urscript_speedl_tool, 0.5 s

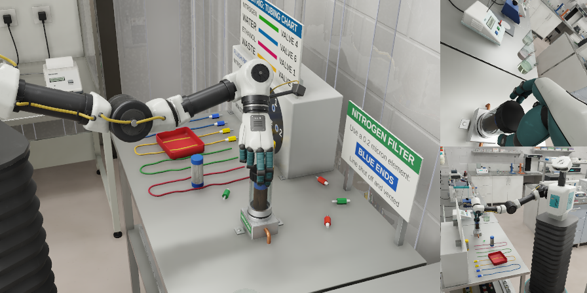R 100 699 1075, 0 100 0, 2 0 -100, 64, tips 15 7 124, 24 87 126, 6 86 125, -10 40 66, -21 39 60. Base. Camera 865, 0 51 86, 100 0 0

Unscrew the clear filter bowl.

speedl(in_tool([0.001, 0.000, 0.000, 0.00, 0.00, -0.01]), a=5)
rq_move(165)
set_thumb([0.000, 0.024, 0.000])
set_index([0.000, -0.024, 0.000])
set_middle([0.000, -0.024, 0.000])
set_ring([0.000, 0.000, 0.000])
set_little([0.000, 0.000, 0.000])
set_base([0.000, 0.000, 0.000])
